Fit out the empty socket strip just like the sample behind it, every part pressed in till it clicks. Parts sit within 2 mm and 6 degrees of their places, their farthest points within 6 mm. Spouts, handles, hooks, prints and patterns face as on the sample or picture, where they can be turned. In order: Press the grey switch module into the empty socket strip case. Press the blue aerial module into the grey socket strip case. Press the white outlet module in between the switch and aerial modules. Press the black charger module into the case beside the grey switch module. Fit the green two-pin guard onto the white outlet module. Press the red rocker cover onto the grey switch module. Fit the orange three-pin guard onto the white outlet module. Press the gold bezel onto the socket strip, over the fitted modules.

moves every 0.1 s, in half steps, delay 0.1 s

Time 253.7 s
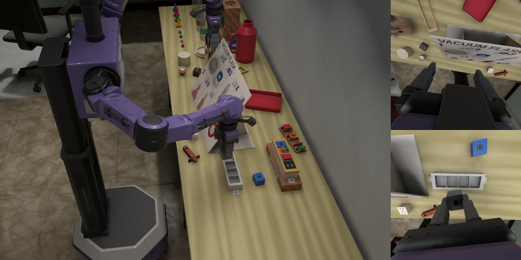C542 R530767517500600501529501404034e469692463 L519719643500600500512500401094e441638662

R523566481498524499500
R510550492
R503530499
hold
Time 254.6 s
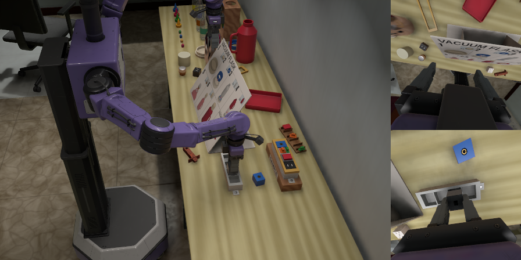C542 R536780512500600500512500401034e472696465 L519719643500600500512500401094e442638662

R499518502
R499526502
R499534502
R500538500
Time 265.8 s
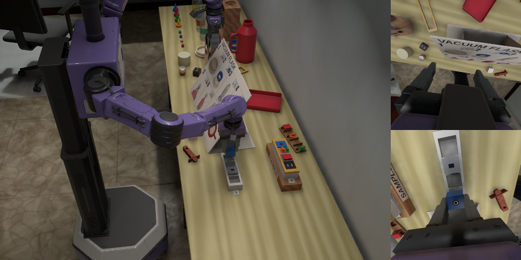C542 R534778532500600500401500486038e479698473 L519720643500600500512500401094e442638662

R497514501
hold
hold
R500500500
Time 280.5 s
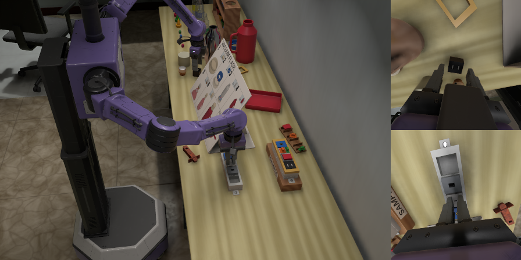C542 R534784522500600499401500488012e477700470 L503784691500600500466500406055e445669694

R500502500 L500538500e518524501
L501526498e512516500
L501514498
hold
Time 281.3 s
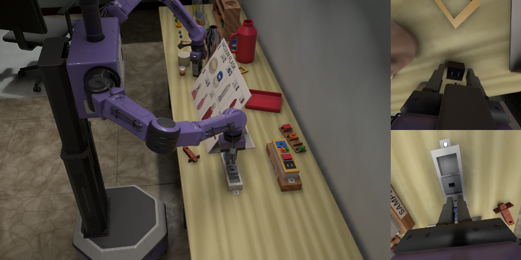C542 R534784522500600499401500488012e476700469 L503790691500600500466500406053e447672694

R464448485 L500500500500500500462
R436442478 L498498499
R413442470 L498484499
R399446467 L496466495
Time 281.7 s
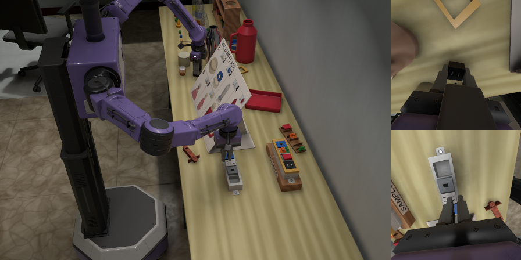C542 R528777520501600499401501488013e472697465 L503790691500600500466500406038e448672694

R389452463 L492440479500502500500
R387456462 L487422459500504500500
R387460462 L482408440502506501500
R395462465 L478400428e462430477
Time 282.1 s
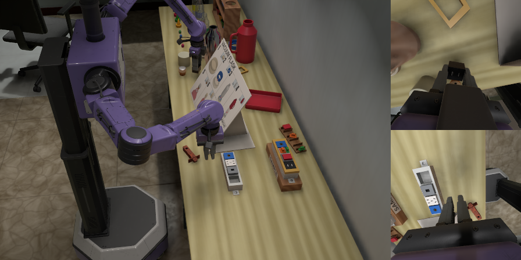C542 R509768513501600499401501488013e453696452 L502778686500600500464500407038e443664693

R413468470 L474400419501506503500
R434476478 L474400416499506502500
R459486487 L475402414499506502500
L475404414499506502500
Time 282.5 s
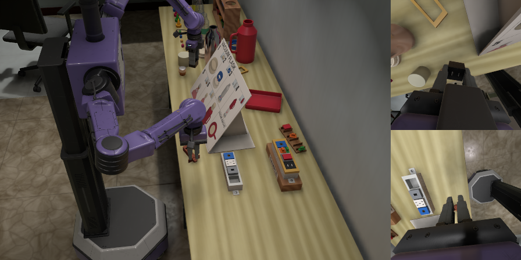C542 R497763509501600499401501488013e440699447 L498762672500600501461500408038e436652688

L476408416499506502500
R498500499 L476412420499506502500e459454471
L480426432e467466478
L484444448500504500500
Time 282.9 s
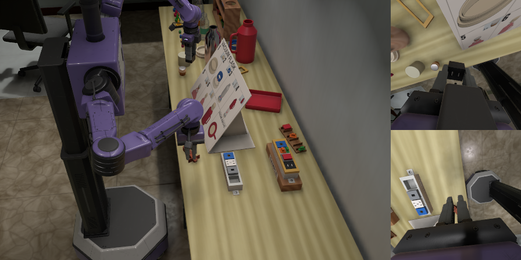C542 R496763508500600499401500488013e439699447 L494747659500600501458500409038e430644682

L489466468
hold
hold
hold
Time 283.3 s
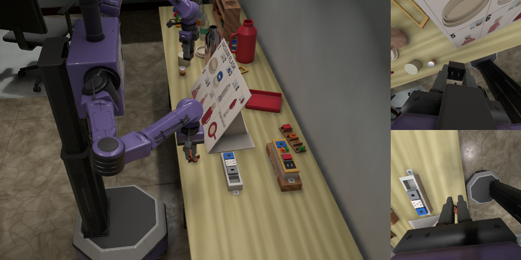C542 R496763509500600499401500488013e439699447 L493743655500600501457500410038e428642681

hold
B500500499
B498500492
B494500480
B490500466
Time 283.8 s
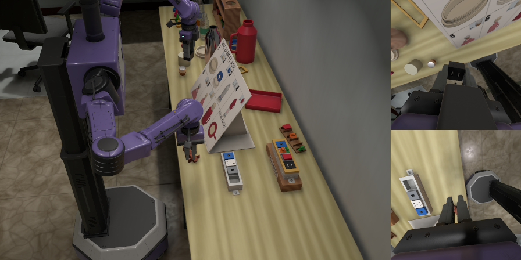C542 R495763508500600499401500488013e438699447 L493743655500600500457500410038e428642681

L498498496 B487501453
R496498495 B484501442
B481501434
R497500498 B479501429
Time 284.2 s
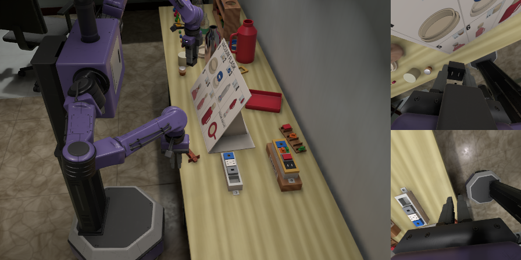C542 R477763493500600499400500504013e407699441 L498743638500600501443500418038e439642673

L500498500 B478501425
B478502424
B478501427
R500500500 B480501432
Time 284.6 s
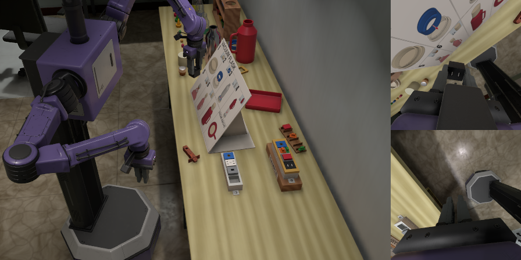C542 R447763477500600499403500526013e367699443 L500743614500600501426500432038e450642661

B482501440
B485501448
B488501461
R503500502 L501502503 B493500474
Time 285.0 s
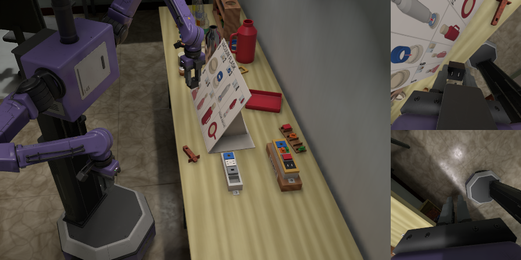C542 R424763470500600499409500541013e344699447 L497743598500600501417500444038e455642653

B497500488
R506500501 L502502504 B505500493
B516500486
B530500473
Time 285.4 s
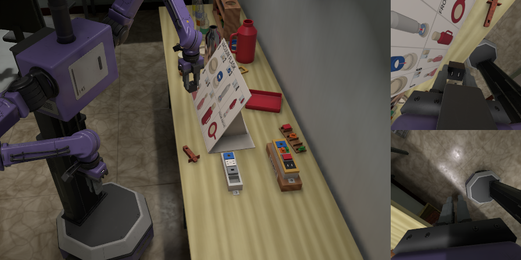C542 R417763469500600499411501545013e336699449 L496743592500600501414501449038e457642649

L507504492 B543499461
R505504491 B553498451
B559497445
R500502496 B562497444
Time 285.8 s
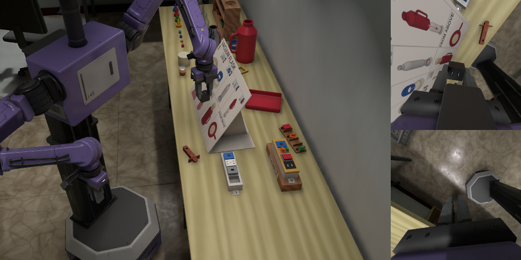C542 R420763454500600499417500556013e337699444 L515743567500600500408500460038e487642624

B563497445
B559497447
R497500501 B552498452
B543498462
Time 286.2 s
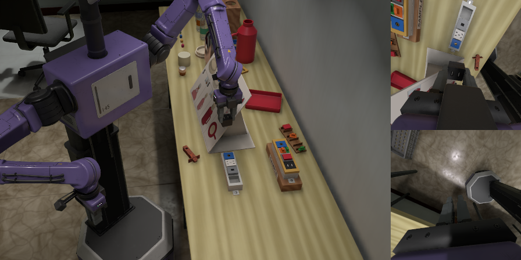C542 R422763437499600499426500567013e338699440 L531744534500600501404500474038e508642600

B532499473
B518499484
R499496506 L497496510
hold
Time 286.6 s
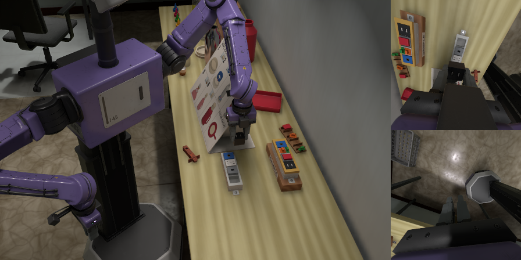C542 R421764425499600500433500574013e338699437 L539744512500600501402500483038e522642581

hold
hold
hold
R502502497
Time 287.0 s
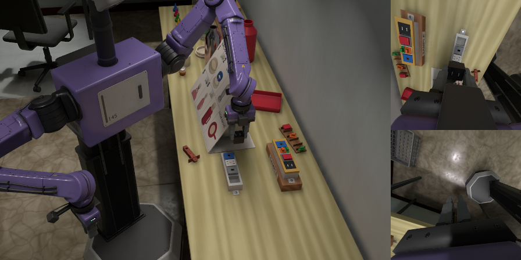C542 R421763427500600499432500574013e338699437 L539743514500600500402500482038e522642582

hold
hold
L498516496
L497538486500502500500
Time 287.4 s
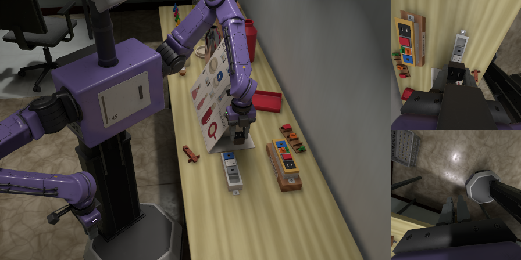C542 R421763426500600499432500574013e338699437 L539743514500600500402500482038e522642581

L496566472500504500500
L496588465500506500500
L494604459497506501500
L493612461497506501500e538550411
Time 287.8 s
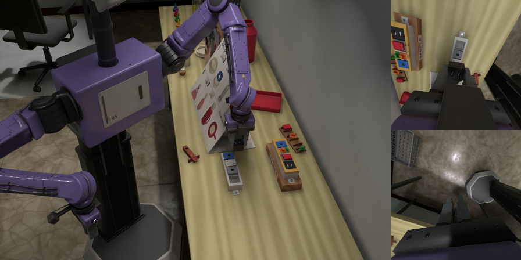C542 R421763426500600499432500574013e338699437 L538754510500600501401500484038e526646570

L493610465497506501500e534552417
L493600473e527552428
L497580482498504499500
L499560490
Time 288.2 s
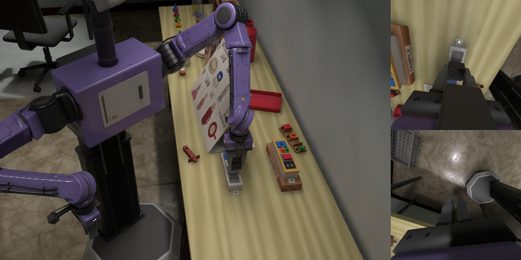C542 R421763426499600499432500574013e338699437 L537771504500600501401500487038e531654558

L499536497
hold
hold
L500502500
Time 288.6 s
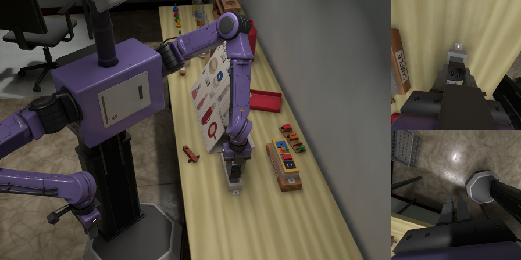C542 R421763426500600499432500574013e338699437 L537777503500600500401500488038e532656555

hold
hold
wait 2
L500502496
L501504494497500501500
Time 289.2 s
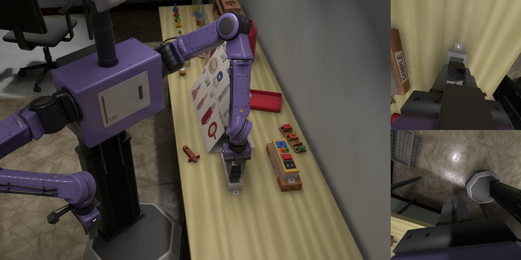C542 R421763426500600499432500574013e338699437 L537778503500600500401500488038e532656554

L500514493
L500524496
L500532500
L500534500
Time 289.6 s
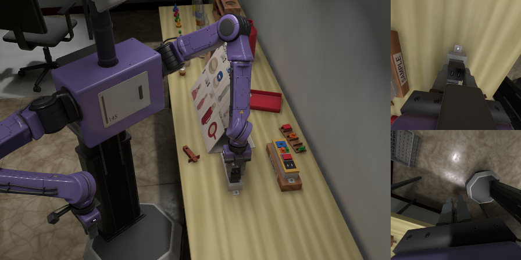C542 R421763426500600499432500574013e338699437 L537780502500600499401500488038e533658552

L500536500
L500534500
L500526500
L500518500
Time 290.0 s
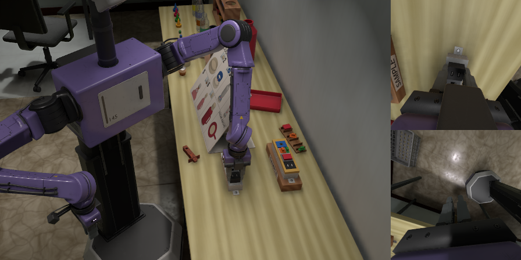C542 R421763426500600499432500574013e338699437 L537786502500600499401500488038e533661549

hold
L500510500500500500510
L500508500499500502507
L500506500
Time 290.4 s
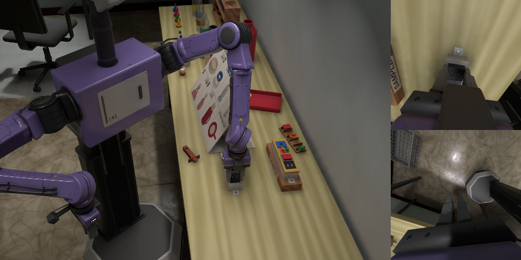C542 R421763426500600499432500574013e338699437 L537787502500600499401500488047e533662548

hold
L499496502
L499478502
L501460503
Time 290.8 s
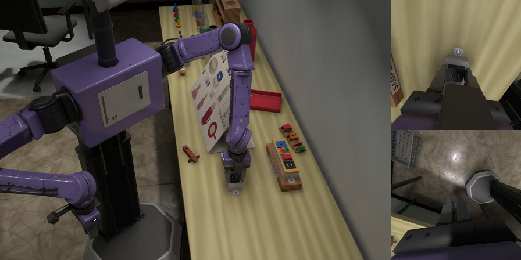C542 R421763426500600499432500574013e338699437 L537787502500600499401500488045e533662549

L499458502
L499470502e499484521
L500484500e500494512
L500494500e501498505
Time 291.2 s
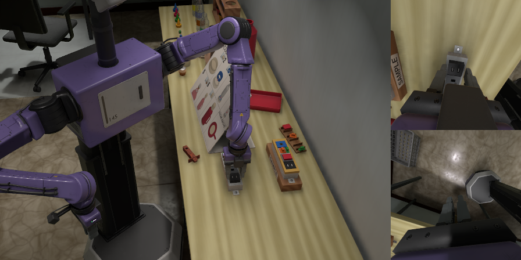C542 R421763426500600499432500574013e338699437 L537781503500600498401499488045e533658553

Le501500503
hold
hold
L500500500500500500468
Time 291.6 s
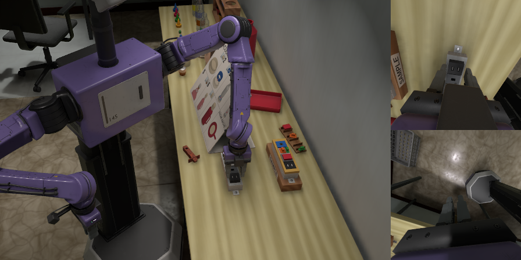C542 R421763426500600499432500574013e338699437 L537781503500600499401499488045e533658553

L500500500
hold
hold
hold
L500508500
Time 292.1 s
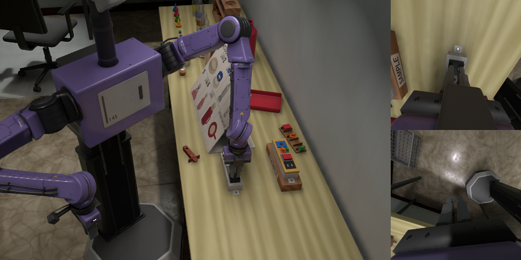C542 R421763426500600499432500574013e338699437 L537781503500600499401499488013e533658553

L500516500
L500528500
L500538500
L500538500
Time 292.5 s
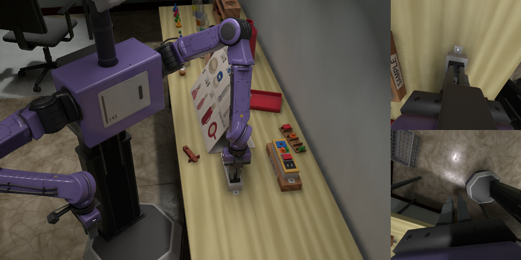C542 R421763426500600499432500574013e338699437 L537784503500600499401499488013e533659552

L500538500
hold
hold
hold
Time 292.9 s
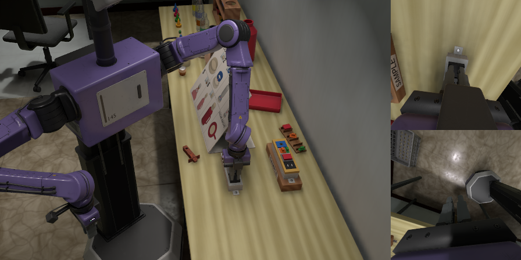C542 R420763427500600499432501574013e338699436 L537785503501600499401501488013e533661549

L501536503
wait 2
L502518501
L502500501499498502500
L505482503499492502500e499486521
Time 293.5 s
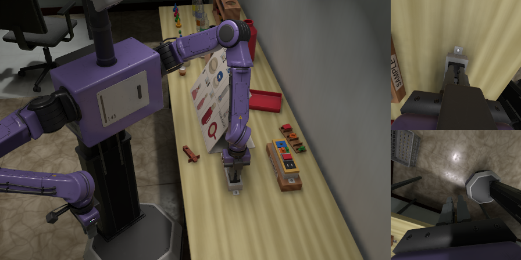C542 R420763426500600499432501574013e338699437 L537785503500600499401500488013e533660550

L510462506497486501500
L526442518497474501500
L545434530498464499500
L564440541498454499500
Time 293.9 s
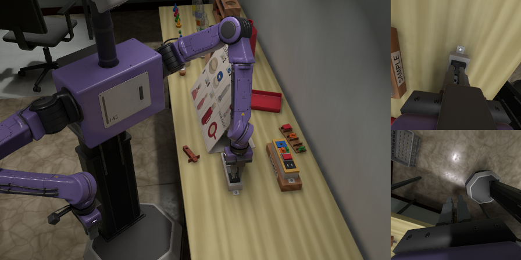C542 R421763426499600499432500574013e338699437 L539780503500600498402500482013e533657554

L575448546498450499511
L583456548498448499500
L586462552498450499500e501488559
L587464553498450499500e502494555
